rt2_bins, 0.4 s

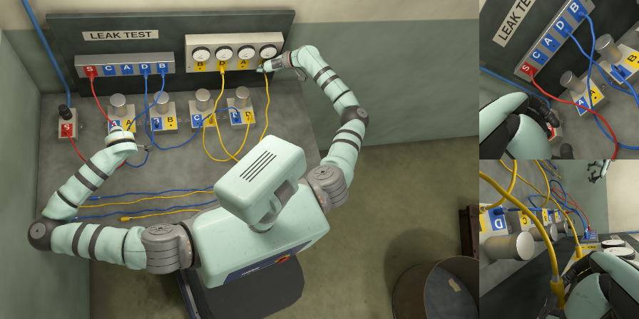R 602 -329 205, 56 5 -83, 4 100 8, 0, tips 19 28 89, 15 49 92, 4 28 66. L 435 262 232, 0 10 -100, -100 0 0, 15, tips 14 -20 91, 14 -58 91, 6 -37 63. Base. Camera -148 249 1340, 33 -27 -90, -38 -92 14

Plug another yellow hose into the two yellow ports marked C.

0 128 128 128 128 128 128 255 128 128 128 128 128 128 128 128 128 128 128 128 128 128 128 208 128 128 128 128 128 128 128 128 128 128 128 128
